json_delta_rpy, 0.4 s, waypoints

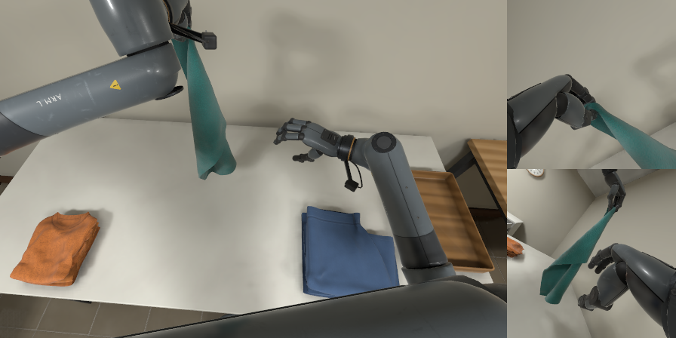R 523 -171 1143, 39 55 -74, 43 60 67, 60, tips 16 8 123, 27 84 124, 6 85 124, -16 85 121. L 637 51 1410, 50 3 -87, -85 19 -49, 0, tips 16 -43 121, 24 -56 124, 6 -56 124, -13 -51 121. Base. Head -9 56. Camera 121 -11 1670, 55 -9 -83, -16 -99 0

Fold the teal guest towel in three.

{"right": {"position": {"x": -0.2, "y": -0.2, "z": -0.1}, "thumb": {"thumb_x": 0.1, "thumb_y": -0.4, "thumb_z": 0.0}, "index": {"index_x": -0.5, "index_y": 0.3, "index_z": 0.0}, "middle": {"middle_x": 0.0, "middle_y": 0.2, "middle_z": 0.0}, "ring": {"ring_x": 0.4, "ring_y": 0.3, "ring_z": 0.0}}, "left": {"position": {"x": -0.2, "y": 0.0, "z": 0.3}, "thumb": {"thumb_x": 5.7, "thumb_y": -26.4, "thumb_z": -14.1}, "index": {"index_x": -0.9, "index_y": 16.7, "index_z": -7.7}, "middle": {"middle_x": 0.0, "middle_y": 7.8, "middle_z": -3.9}, "ring": {"ring_x": -0.1, "ring_y": 0.1, "ring_z": 0.0}}, "head": {"pan": 0.0, "tilt": -0.1}}
